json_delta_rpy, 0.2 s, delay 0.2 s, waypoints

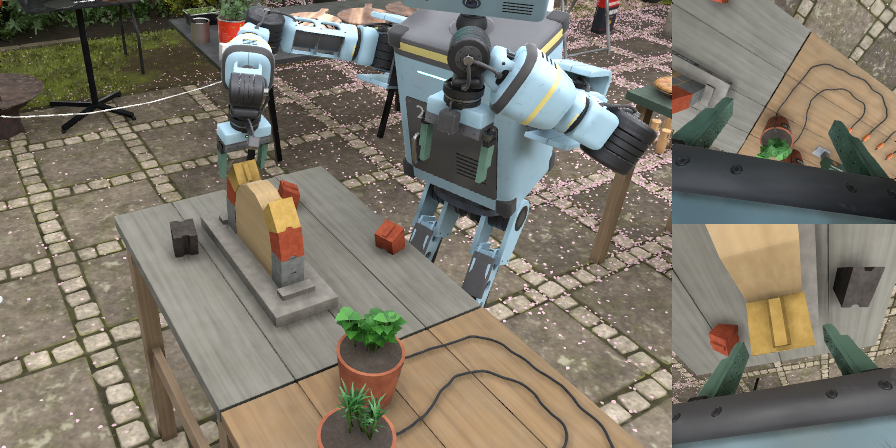R 528 -283 1044, -6 -20 -98, 96 -28 0, 86. L 459 224 1219, 0 0 -100, 0 100 0, 110. Base. Camera 1400 750 1771, -64 -54 -55, -66 75 3

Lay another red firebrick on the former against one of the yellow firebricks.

{"right": {"position": {"x": -27.9, "y": -39.6, "z": 17.3}, "rotation": {"roll": 8.7, "pitch": -2.3, "yaw": 11.9}}, "left": {"position": {"x": -0.3, "y": -0.5, "z": 0.3}, "rotation": {"roll": 0.1, "pitch": 0.0, "yaw": -0.1}}, "base": {"forward": -0.4, "left": -0.5, "turn_left": 0.0}}
